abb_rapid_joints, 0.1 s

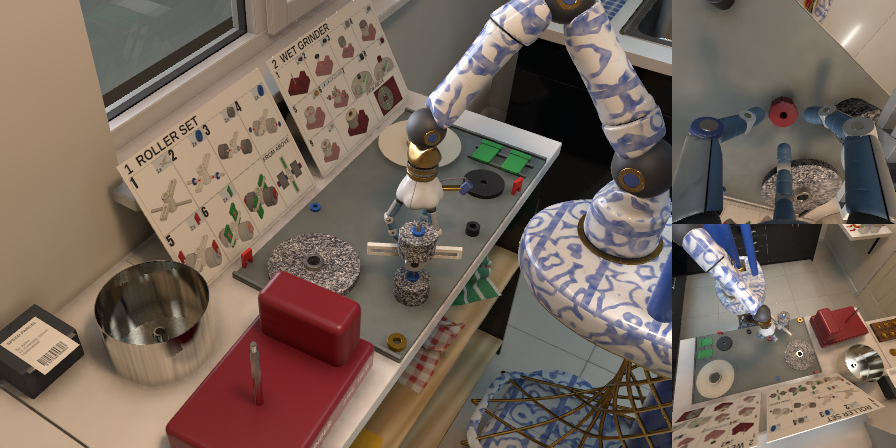R joints 10 33 37 120 -27 36 -49, 417 157 923, -3 5 -100, -8 100 6, 52, tips 0 -33 146, 30 17 146, -29 17 146. Torso joints 587. Base. Camera -33 1182 1961, 39 -63 -67, -84 -54 1
MoveAbsJ [9.7,33.2,37.3,120.0,-27.3,36.3,-48.9], vmax, fine, tool0;
g_MoveTo 51.7;
Set_thumb [0.0,-33.4,146.4];
Set_index [29.8,17.0,145.9];
Set_middle [-29.2,17.1,146.3];
Set_torso [586.6];
Set_base [0.0,0.0,0.0];

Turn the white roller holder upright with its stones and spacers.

MoveAbsJ [22.1,36.8,45.8,117.4,-18.3,40.2,-61.2], vmax, fine, tool0;
g_MoveTo 43.9;
Set_thumb [0.0,-28.4,145.4];
Set_index [24.8,14.0,144.9];
Set_middle [-23.2,14.1,145.3];
Set_base [-0.2,0.1,0.0];
